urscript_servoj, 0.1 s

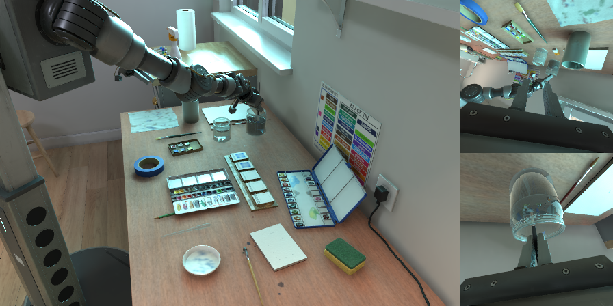R joints 48 13 -33 34 -9 -34 44, 800 -332 115, 69 -12 -72, 17 99 -1, 6. L joints 41 26 -34 72 -70 6 29, 583 105 221, 12 -87 -47, 98 18 -9, 26. Torso joints 853. Base. Camera -455 -1044 786, 70 48 -53, 57 -82 0
servoj([0.8439, 0.2334, -0.5771, 0.5869, -0.1629, -0.5869, 0.7719]) # right
rq_move(240) # right
servoj([0.7222, 0.4513, -0.5870, 1.2528, -1.2233, 0.1048, 0.5120]) # left
rq_move(194) # left
set_torso([0.853])
set_base([0.000, 0.000, 0.0000])

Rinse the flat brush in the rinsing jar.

servoj([0.7775, 0.2650, -0.5736, 0.7343, -0.1619, -0.6617, 0.7932]) # right
rq_move(255) # right
servoj([0.7232, 0.4517, -0.5875, 1.2488, -1.2236, 0.1076, 0.5092]) # left
set_base([0.000, 0.000, 0.0001])
